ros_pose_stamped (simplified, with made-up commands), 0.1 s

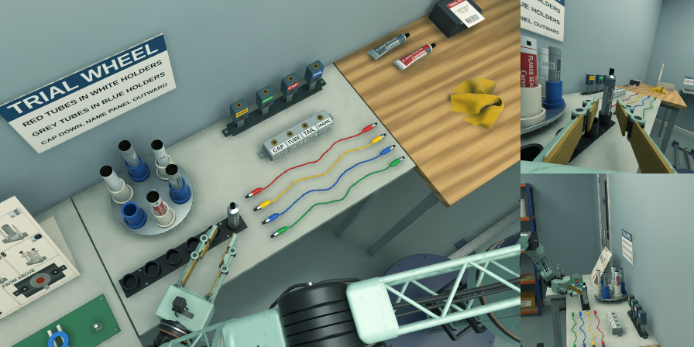R 542 646 969, 57 -82 -10, -82 -57 0, 44. Base. Camera 263 751 2099, 31 -24 -92, -53 -85 4
pose: {position: {x: 0.5424, y: 0.6460, z: 0.9693}, orientation: {x: 0.657, y: -0.343, z: 0.595, w: 0.311}}
gripper: {position: 0.0443}
base: {forward: 0.0000, left: 0.0000, turn_left: 0.000}

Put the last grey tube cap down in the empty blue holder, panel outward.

pose: {position: {x: 0.5466, y: 0.6394, z: 0.9663}, orientation: {x: 0.658, y: -0.342, z: 0.595, w: 0.310}}
base: {forward: 0.0001, left: 0.0001, turn_left: 0.000}
